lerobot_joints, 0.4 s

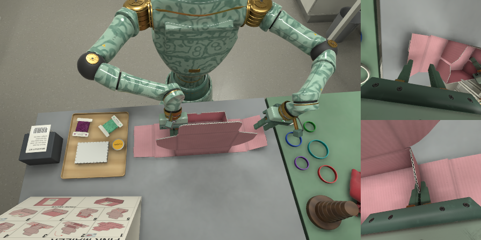R joints 108 32 -114 116 78 -81 116, 533 -124 27, 50 0 -87, 2 -100 1, 3. L joints 87 54 -73 97 130 -98 72, 522 232 85, 0 -39 -92, 2 -92 39, 41. Torso joints 259. Base. Camera 883 -135 911, -44 4 -89, 7 100 2
{"right_j1.pos": 108.1, "right_j2.pos": 32.4, "right_j3.pos": -113.8, "right_j4.pos": 115.6, "right_j5.pos": 77.8, "right_j6.pos": -81.1, "right_j7.pos": 115.9, "right_grip.pos": 2, "left_j1.pos": 86.9, "left_j2.pos": 54.4, "left_j3.pos": -72.5, "left_j4.pos": 97.3, "left_j5.pos": 129.9, "left_j6.pos": -98.4, "left_j7.pos": 72.2, "left_grip.pos": 37, "t1.pos": 259.1, "forward.pos": 0.0, "left.pos": 0.0, "turn_left.pos": 0.0}

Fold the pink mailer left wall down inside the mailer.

{"right_j1.pos": 107.5, "right_j2.pos": 31.9, "right_j3.pos": -114.4, "right_j4.pos": 115.2, "right_j5.pos": 77.0, "right_j6.pos": -81.4, "right_j7.pos": 116.3, "right_grip.pos": 0, "left_j1.pos": 78.1, "left_j2.pos": 62.6, "left_j3.pos": -66.4, "left_j4.pos": 94.9, "left_j5.pos": 130.6, "left_j6.pos": -88.6, "left_j7.pos": 55.8, "left_grip.pos": 0, "t1.pos": 258.6, "forward.pos": 0.0, "left.pos": 0.0, "turn_left.pos": 0.0}
